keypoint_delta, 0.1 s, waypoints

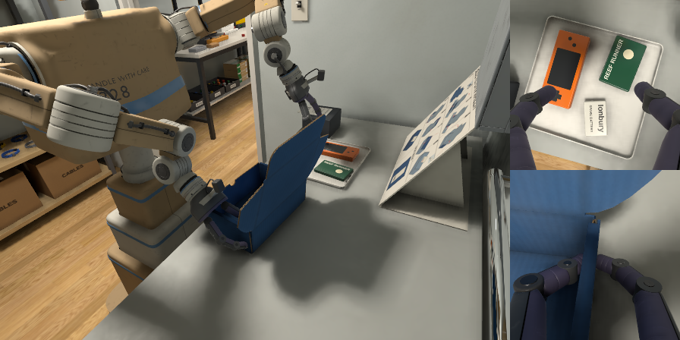R -66 494 471, 65 61 -45, -56 -1 -83, 3, tips 0 -14 145, 0 6 145. L 156 383 824, 47 88 -10, -28 4 -96, 82, tips 0 50 146, 0 -49 147. Base. Camera 525, -5 54 84, 100 8 0

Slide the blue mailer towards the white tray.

R505500497500500502505500509t500523488i500466477 L516510510534479490451527502t500502500i500498500 B500500500
